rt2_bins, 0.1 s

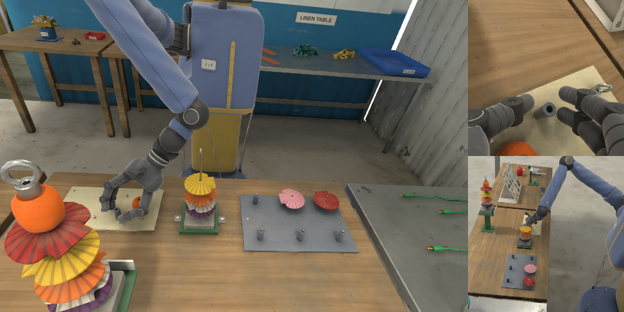R 842 -280 49, 41 -58 -70, -51 -78 35, 30, tips 0 -27 177, 15 26 179, -15 26 178. Base. Camera 1361 -14 655, -80 8 -60, 4 100 9

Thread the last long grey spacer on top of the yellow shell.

0 128 128 128 128 128 128 204 128 128 128 128 128 128 128 128 128 128 128 128
